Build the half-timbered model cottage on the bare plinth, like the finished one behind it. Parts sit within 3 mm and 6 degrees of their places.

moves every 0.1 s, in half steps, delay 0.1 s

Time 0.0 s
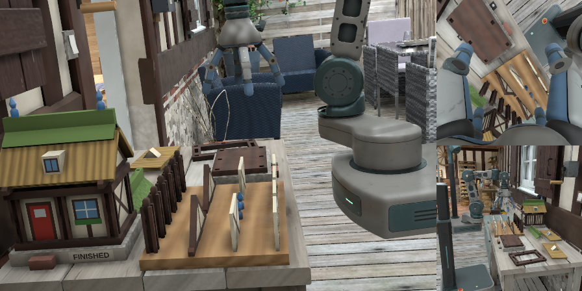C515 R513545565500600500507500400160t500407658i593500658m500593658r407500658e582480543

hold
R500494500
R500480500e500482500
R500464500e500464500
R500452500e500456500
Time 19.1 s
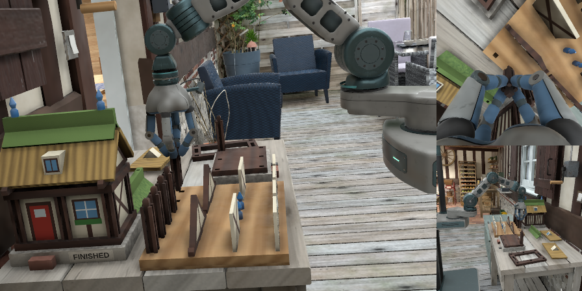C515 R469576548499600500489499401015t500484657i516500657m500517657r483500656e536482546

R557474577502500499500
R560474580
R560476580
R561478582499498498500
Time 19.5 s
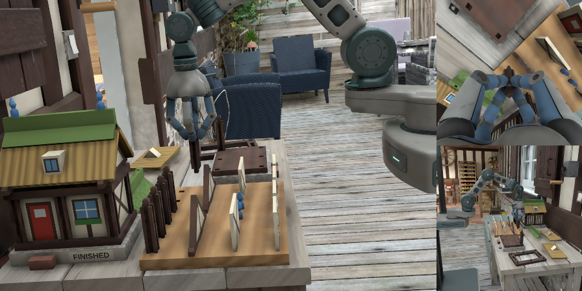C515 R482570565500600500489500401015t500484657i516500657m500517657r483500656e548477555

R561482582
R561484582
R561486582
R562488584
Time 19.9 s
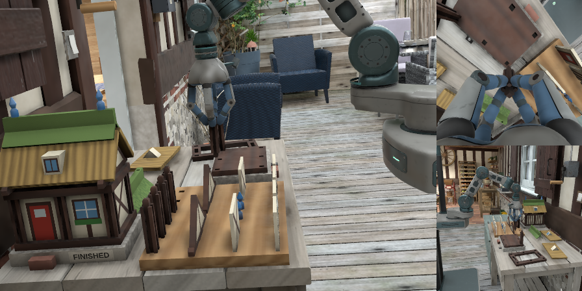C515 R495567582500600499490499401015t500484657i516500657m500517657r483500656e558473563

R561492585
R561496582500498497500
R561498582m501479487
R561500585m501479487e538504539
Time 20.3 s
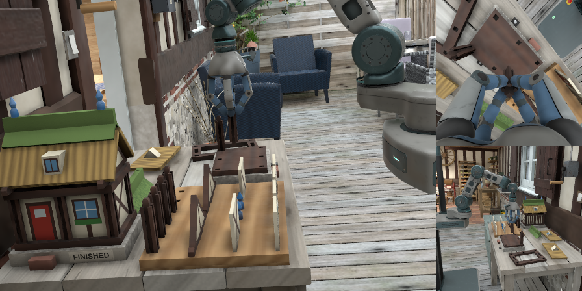C515 R506566598501600499491499400015t500484657i516500657m500517657r483500656e565472568

R561504585i477499487m501479488
R561510582i477499487m501479488
R556518576i477499487m501479488
R549524568i477499487m502479488
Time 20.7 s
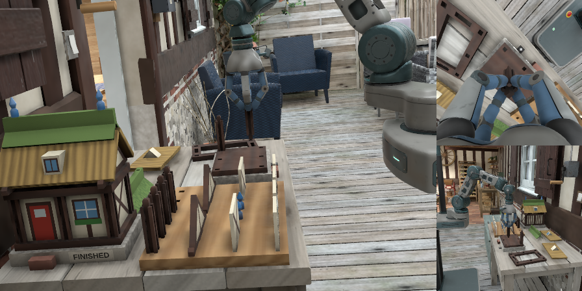C515 R521568618501600499491499400014t500484657i516500657m500517657r483500656e573474578

R534530547i477499487m502479488r519499489
R516530523i477499487m502479488r519499489
R505520506i477499487m502479488r519499489
Ri477499487m502479488
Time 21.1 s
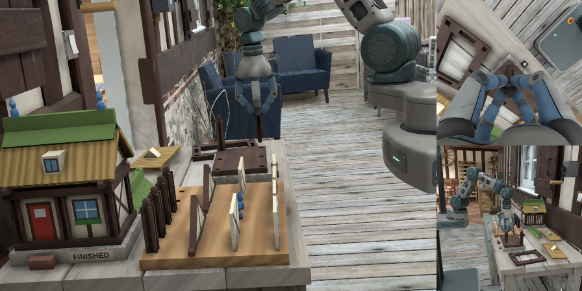C515 R525574625501600499491499400014t500484657i516500657m500517657r483500656e573476583

Ri477499487m502479488
R500500497500498500500i477499487m502479488
Ri477499487m502479488r519499490
Ri477499487m502479488r519499490
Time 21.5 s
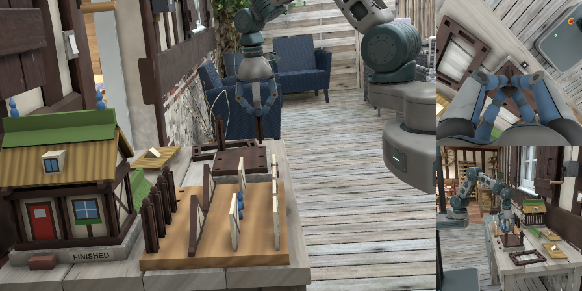C515 R525574625501600499491499400014t500484657i516500657m500517657r483500656e573476583

Ri477499487m502479488r519499490
R500508500i477499487m502479488r519499489
R499518498i477499487m502479488r519499489
R499522498500498500500i477499487m502479488r519499489
R499520498i477499487m502479488r519499490
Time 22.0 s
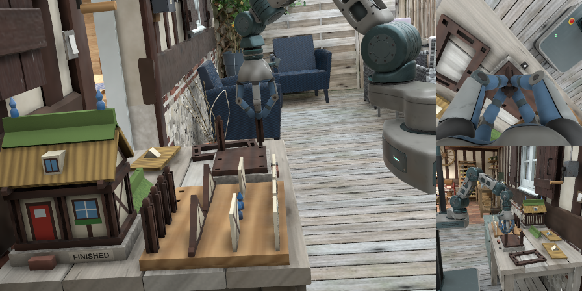C515 R525577625501600499492499400014t500484657i516500657m500517657r483500656e572477583

R500520500i477499487m502479488r519499490
R500518500i477499487m502479488r519499490
R500512500i477499487m502479488r519499489
Ri477499487m502479488r519499489
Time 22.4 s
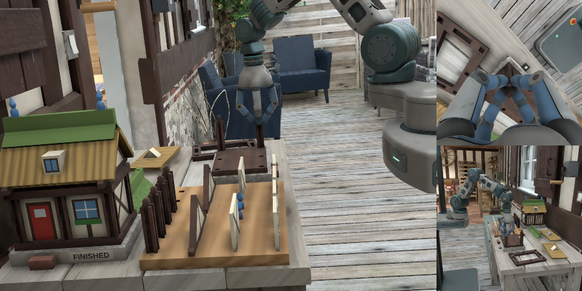C515 R525580625501600499492499400014t500484657i516500657m500517657r483500656e571478584

Ri477499487m502479488r519499489
Ri477499487m502479488r519499490
Rt500511495i483499491m502484492r514499493
Rt500504498i494500497m501494497r505500497
Rt500499500i501500500m500501500r499500500
Rt500497500i503500500m500503500r497500500
Rt500495500i505500500m500505500r495500500
Rt500491500i509500500m500508500r491500501
Rr493500501
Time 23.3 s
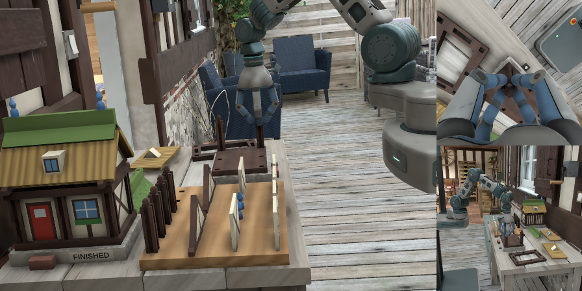C515 R525581625501600499492499400021t500480657i520500658m500520657r480500656e571478584

Rt500496500i505500500m500504500r496500501
R500496500
R500482500
R500464500
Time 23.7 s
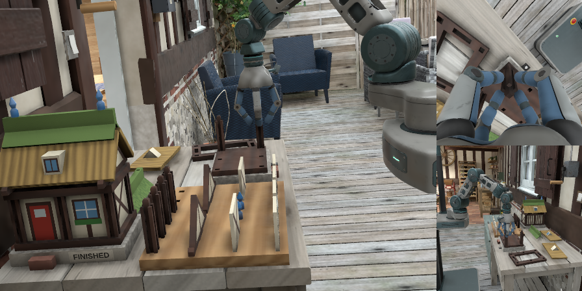C515 R525580625501600499492499400034t500474657i527500658m500526657r473500658e572478584

R498448494
R491444486t500498500i502500500m500502500r498500500
R475456461
R459474435
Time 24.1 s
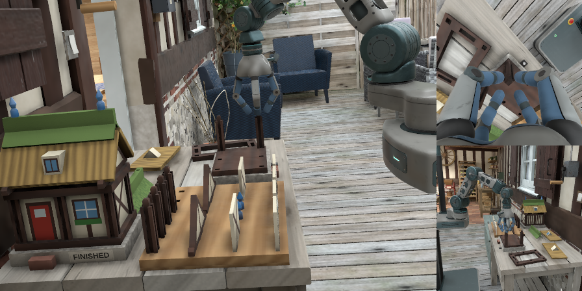C515 R524569622501600500492500400035t500473657i527500658m500527657r473500658e574474579

R446488417499502498500
R444498411
R444502409
R443502407500500500500
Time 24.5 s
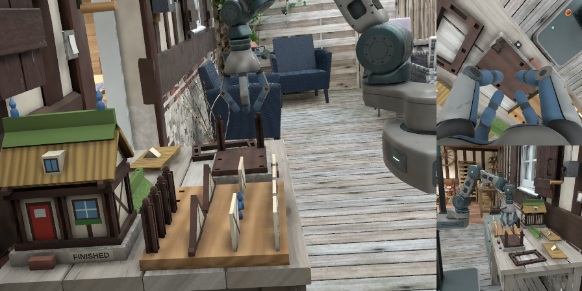C515 R513567605501600499491499400037t500472657i528500658m500528657r472500658e568472571

R441500408
R441502408
R443502407500502500500
R443502407
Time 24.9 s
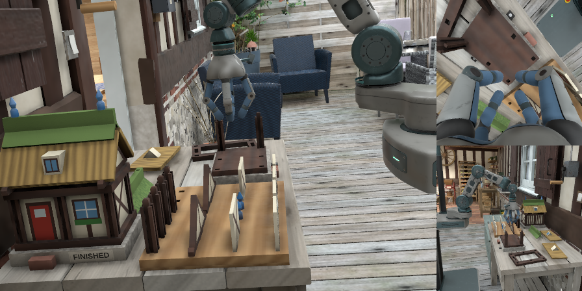C515 R501568585501600500491500400037t500472657i528500658m500528657r472500658e561472562

R443500407e465508467
R443500410500500503500
R444502411
R441502408
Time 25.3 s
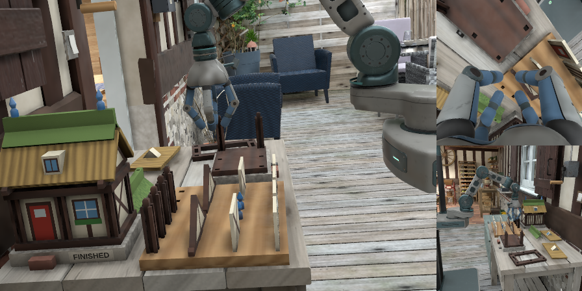C515 R489568565501600500490500401037t500472657i528500658m500528657r472500658e552474554

R440502407
R443502410498502501500
R444502409
R444504409
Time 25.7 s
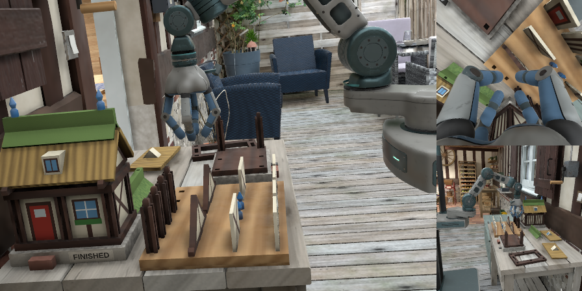C515 R476568545501600500489500401037t500472657i528500658m500528657r472500658e542477544

R444510411
R449516420
R465524446
R484528472
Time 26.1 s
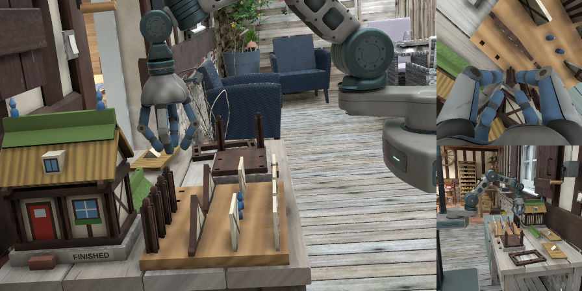C515 R465571527501600500489500401037t500472657i528500658m500528657r472500658e532483534

R495518491
R499506498
R500500500501500502500
hold
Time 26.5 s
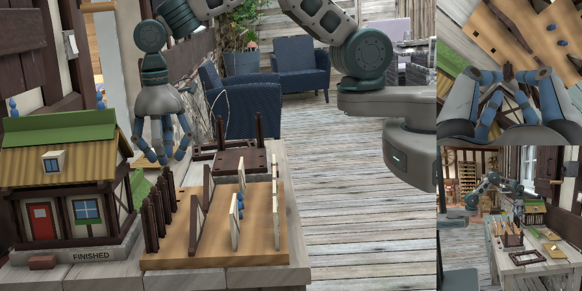C515 R464574525500600500489500401037t500472657i528500658m500528657r472500658e531484533

hold
hold
hold
R498514501
R497528503500502500500
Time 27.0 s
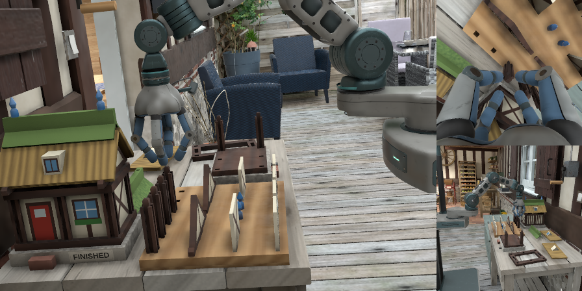C515 R464575525500600500489500401037t500472657i528500658m500528657r472500658e531484533

R497538503
R498542501498502501500
R500538503
R500530503
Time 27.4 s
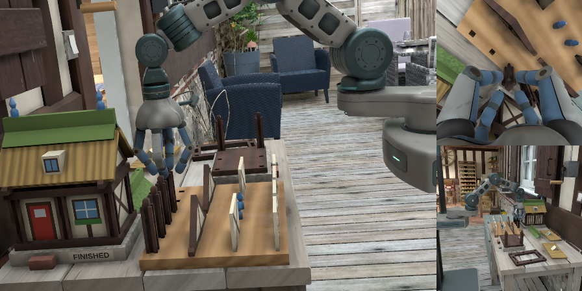C515 R463583525500600499488499401037t500472657i528500658m500528657r472500658e528487533

R500516500
hold
hold
Rt500505500i494500500m500495500r506500500
R500500500t500511500i488500500m500489500r512500500
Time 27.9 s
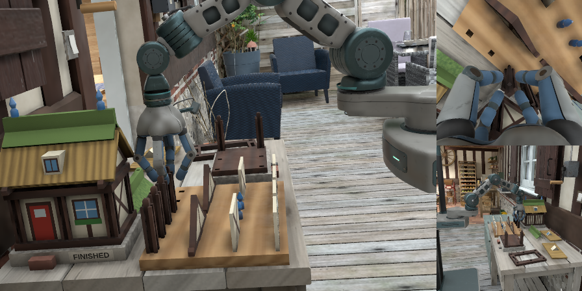C515 R463585525499600499488499401037t500472657i528500658m500528657r472500658e528488533

Rt500511500i488500500m500489500r512500500
Rt500511500i488500500m500488500r512500500
Rt500503498i494500497m500495497r506500497
Rt500507495i486500492m500488493r513500492
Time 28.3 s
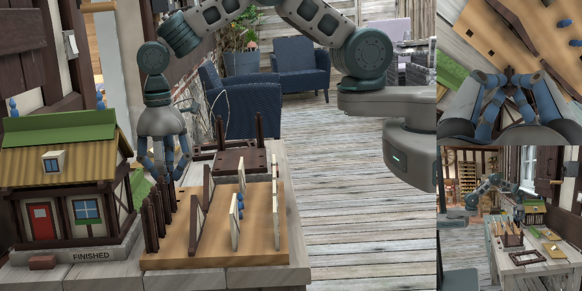C515 R463585525499600499488499401017t500482658i518500659m500518658r482500659e528488533

Rt500513492i479500486m500480487r521500486
Rt500513493i478500487m500479488r522500487
R500496500i479500488m500480489r521500488
R500486500m500481489
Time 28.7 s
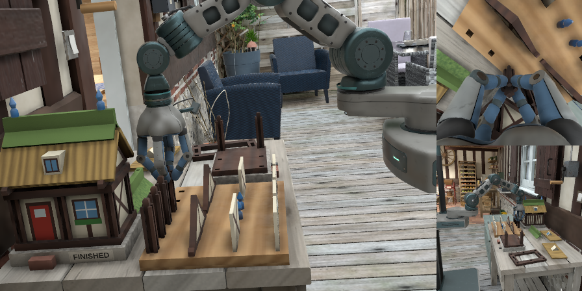C515 R463585525499600499488499401015t500483656i517500657m500517656r483500657e528488533

R500472500
R500464500
R500466500
R500480500
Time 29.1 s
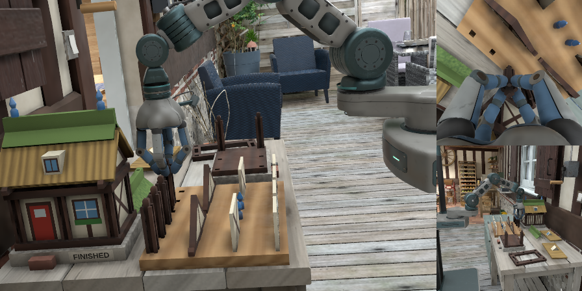C515 R463581525499600499488499401015t500483656i517500657m500517656r483500657e529486534

hold
R500500500
hold
R501500502
R507498515
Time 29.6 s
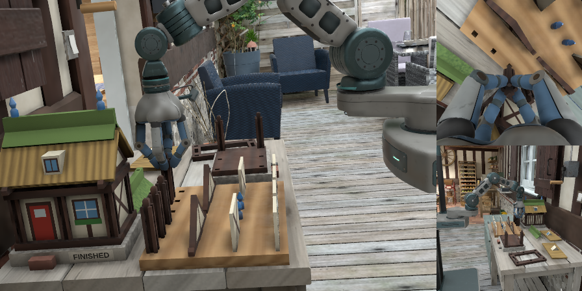C515 R463578525499600499488499401015t500483656i517500657m500517656r483500657e530485534

R513494534
R523490562500498500500
R532490585
R537488597
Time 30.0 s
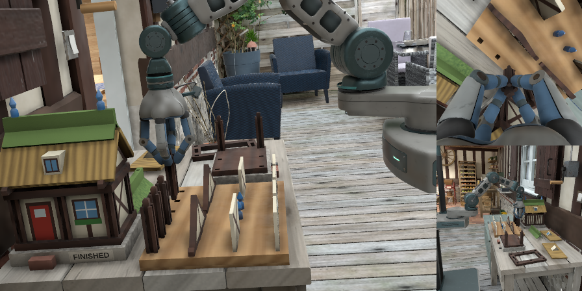C515 R466577532499600499488499401015t500483656i517500657m500517656r483500657e533483538

R540488600499500498500e536490559
R538488598499498498500
R540488600
R538488598
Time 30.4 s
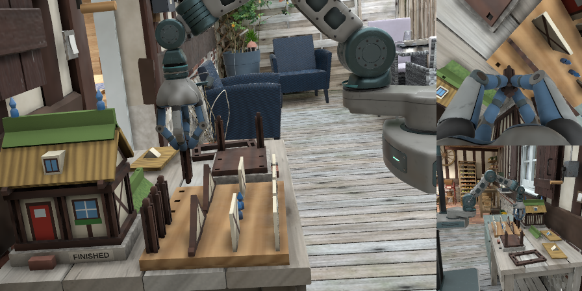C515 R474575554500600499489499401015t500483656i517500657m500517656r483500657e540481550

R538488598
R538488598502498499500
R538488598
R538488598500498500500
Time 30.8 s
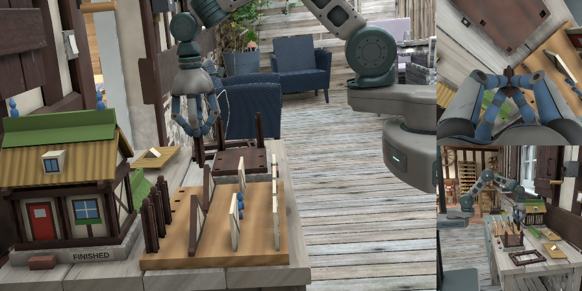C515 R483572577500600499491499400015t500483656i517500657m500517656r483500657e548479562

R537490597
R536496593
R533506582
R522516557
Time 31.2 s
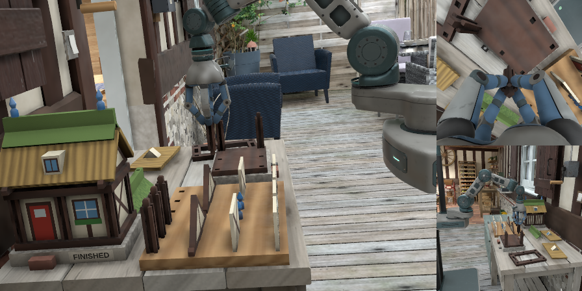C515 R491570598500600499491499400015t500483656i517500657m500517656r483500657e552480571

R512524529500498500500
R503516510
hold
R500500500
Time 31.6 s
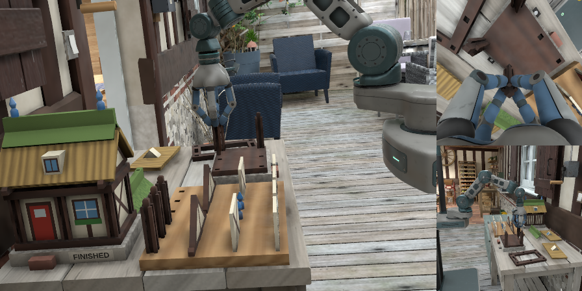C515 R493574604500600498492498400015t500483656i517500657m500517656r483500657e552481574

hold
R500502497
R502508499500502500500
R503516497
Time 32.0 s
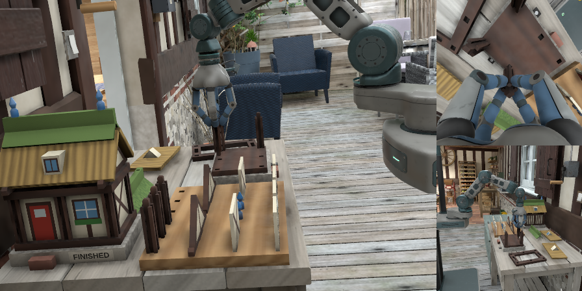C515 R493574604500600499492499400015t500483656i517500657m500517656r483500657e552481574

R502522499501502502500
R500522500
R500518500
R502516499
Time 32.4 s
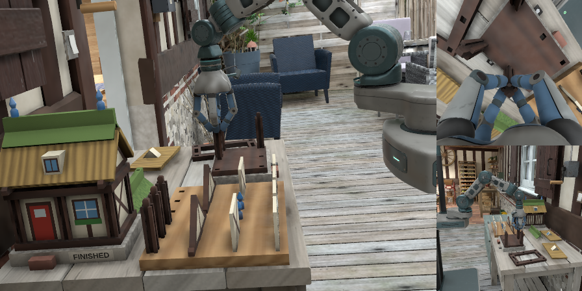C515 R493579604499600499491499400015t500483656i517500657m500517656r483500657e551482574

R500510497
R499504498
hold
hold
Rt500509496i484499491m500485492r516499492
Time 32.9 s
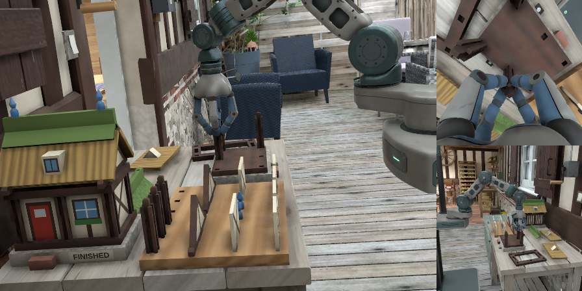C515 R493580604499600499491499400016t500483656i517500657m500518656r483500657e551483574

Rt500503499i494500498m500495498r505500498
Rt500499500i501500500m500501500r499500500
Rt500497500i503500500m500503500r497500500
R500502500t500495500i505500500m500505500r495500500
Rt500492500i508500500m500508500r492500500
Rt500493501
Rt500496501m500504501
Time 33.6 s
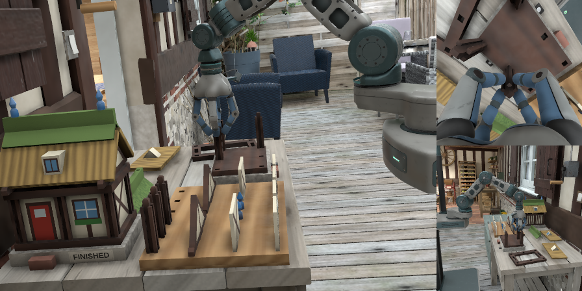C515 R493581604499600499491499400031t500475657i525500657m500525657r475500657e551483574

R500496500i502500500
R500484500
R500466500
R499450496
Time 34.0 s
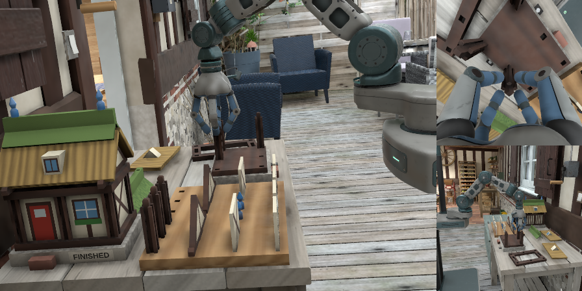C515 R493578604499600499491499400034t500474657i526500657m500526657r473500657e551482574

R497444487t500498500i502500500m500502500r498500500
R486456462
R477472436500500500500e504488471
R471488412500500503500
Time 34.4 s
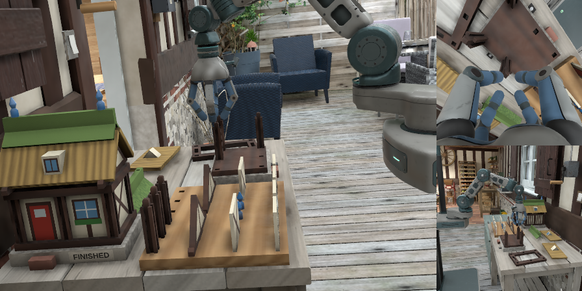C515 R491568596499600499491499400037t500472657i528500657m500528658r472500657e554478569

R470496405500502503500
R467500402500502503500
R466502401500500503500
R466502401498500504500
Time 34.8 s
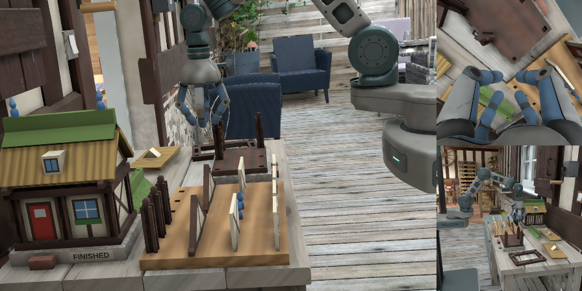C515 R484567575496600500490499401038t500472657i528500657m500528658r471500657e552476560

R466502401500500506500
R466504401
R467502402500502503500
R467502402500502503500
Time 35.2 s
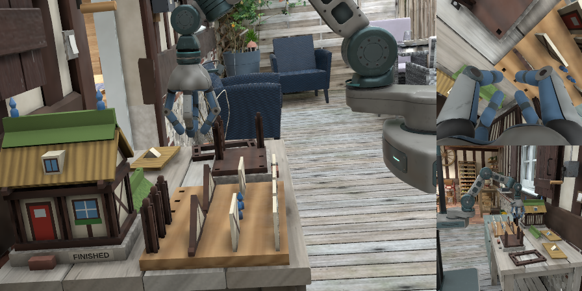C515 R477568553494600500489499401038t500472657i528500657m500528658r471500657e548475550

R466502401500500506500
R466502401500500506500
R467502402
R467502402500502503500
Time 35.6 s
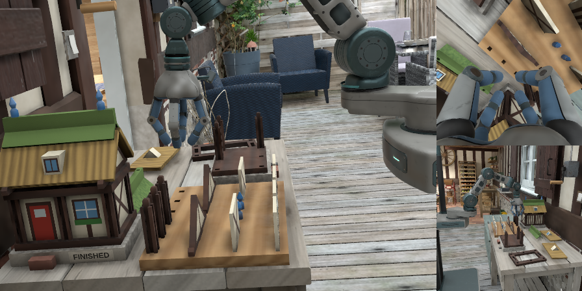C515 R470568532491600500489498401038t500472657i528500657m500528658r471500657e542476539

R466504403
R467510408500500506500
R470518418
R479524444
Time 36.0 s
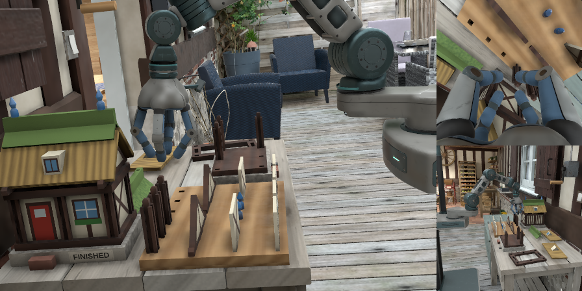C515 R463571512488599500488498401038t500472657i528500657m500528658r471500657e536480528

R488526473
R491518492
R494510500500500500500
Rr496500501
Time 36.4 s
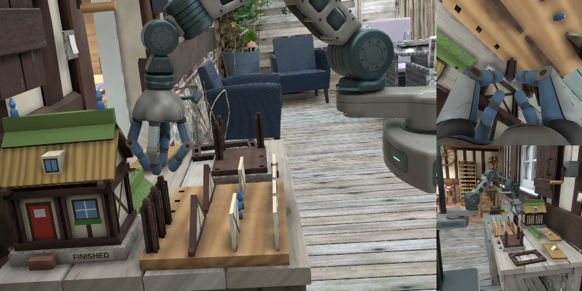C515 R462574509487599500488498401038t500472657i528500657m500528658r474500657e534481525

hold
R497502503
R497514503r496500501
R497528503r496500501
R497538503497498497500r495500501
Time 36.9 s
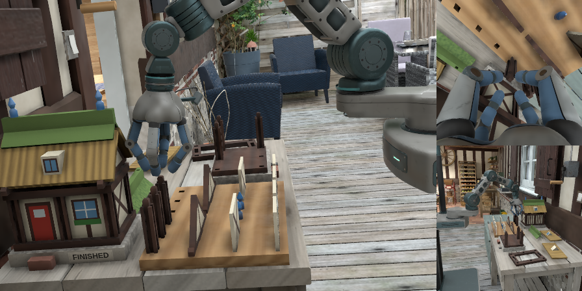C515 R462576508487599500488498401038t500472657i528500657m500528658r473500657e533482525

R498542504e485520507
R501538504r501500500e485520504
R501528502e490514501
R500516500e494506500
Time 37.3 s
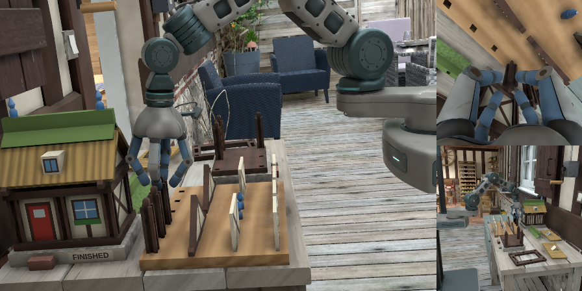C515 R461584509488599499488497401038t500472657i528500657m500528658r469500658e530486526

Re497502500
hold
Rt500506500i494500500m500494500r507500500
Rt500512500i488500500m500488500r513500500
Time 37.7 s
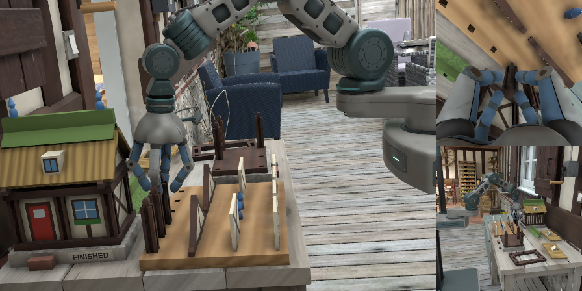C515 R461586509488599498488497401037t500472657i528500657m500528658r471500658e530486526

Rt500512500i488500500m500488500r513500500
Rt500511500i488500500m500489500r512500499
Rt500504498i494500497m500494497r507500497
Rt500508495i487500492m500486492r514500492
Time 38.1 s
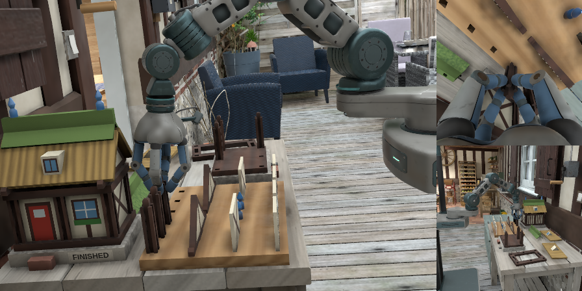C515 R461586509488599498488497401017t500483659i518500659m500519659r482500659e530486526

R500498500t500513491i479500486m500478486r522500486
R500484500
R500472500
R500466500
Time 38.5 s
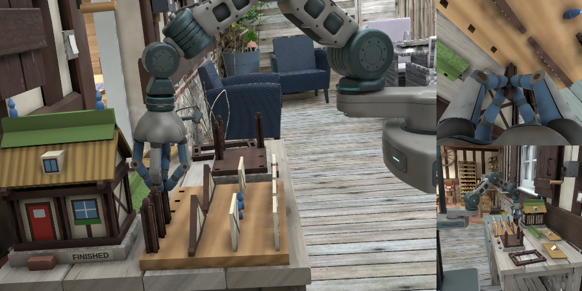C515 R461584509488599498488497401015t500483656i517500657m500517657r483500657e531485526

R500466500
R500478500
hold
hold
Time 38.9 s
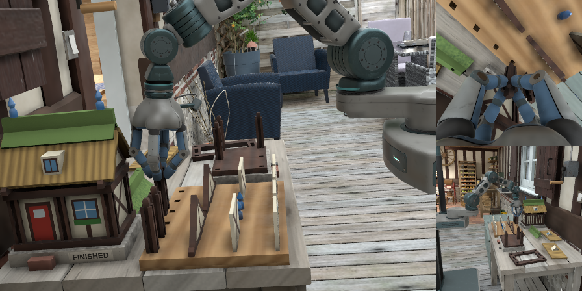C515 R461578509488599498488497401015t500483656i517500657m500517657r483500657e533483526

hold
R505486506
R511470517
R520460543
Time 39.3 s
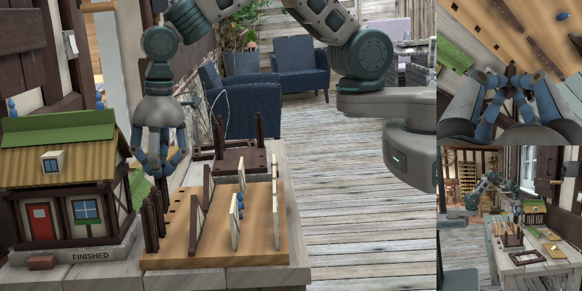C515 R462576510488599499488497401015t500483656i517500657m500517657r483500657e533482527

R526458572
R530462592500498500500
R534470597
R536476595
